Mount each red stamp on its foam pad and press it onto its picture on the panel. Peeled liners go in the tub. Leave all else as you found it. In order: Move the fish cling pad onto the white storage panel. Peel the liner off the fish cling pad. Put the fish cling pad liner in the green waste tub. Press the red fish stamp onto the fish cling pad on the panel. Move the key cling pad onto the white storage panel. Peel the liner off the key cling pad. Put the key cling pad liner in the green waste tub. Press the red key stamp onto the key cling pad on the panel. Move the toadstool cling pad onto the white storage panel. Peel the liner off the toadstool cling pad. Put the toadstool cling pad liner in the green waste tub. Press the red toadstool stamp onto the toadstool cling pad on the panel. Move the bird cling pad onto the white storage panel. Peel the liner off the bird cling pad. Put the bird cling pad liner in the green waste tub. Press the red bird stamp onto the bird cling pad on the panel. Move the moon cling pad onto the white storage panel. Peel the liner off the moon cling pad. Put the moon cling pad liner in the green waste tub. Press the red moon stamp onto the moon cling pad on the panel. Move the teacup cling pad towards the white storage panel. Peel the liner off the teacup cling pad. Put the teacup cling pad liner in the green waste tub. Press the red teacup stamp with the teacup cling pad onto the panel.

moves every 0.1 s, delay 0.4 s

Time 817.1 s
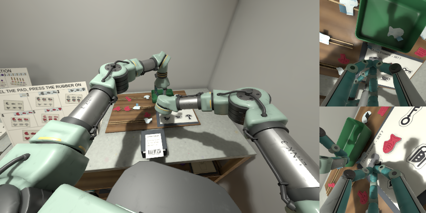C543 R507624379503574568512567427000t500492645i509503646m495506646e563556308 L500612395500600500558500581000t500508647i506497647m493497647e457550339

R486498526501493505500t500499501i502501501 L433515512500477500500
R490498518501495503500i501500500m499500500 L438515512500480500500t500503500i503498500
R494498509i500499500m499499500 L445514511500484500500m500499500
L455511508500489500500
Rm500499500 L466509506500493500500t500499500i499500500
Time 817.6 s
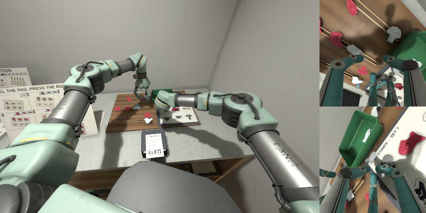C543 R502624388495573568514568428014t500485646i513509647m488509647e561561309 L470616399500600500529499596055t500536647i531483646m469483647e434551339

Ri499499500 L477505503500496500500
Rt500501500 L488502501
Rm500499500 Li499500500
R501498499
hold
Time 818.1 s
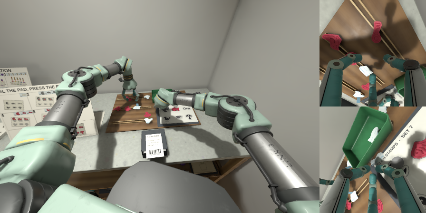C543 R499624392491573568515568428014t500485647i513508647m488508647e558563309 L449621404501600500510500600058t500537647i532482646m468482647e425555337

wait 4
L502497498
hold
hold
L501498497
hold
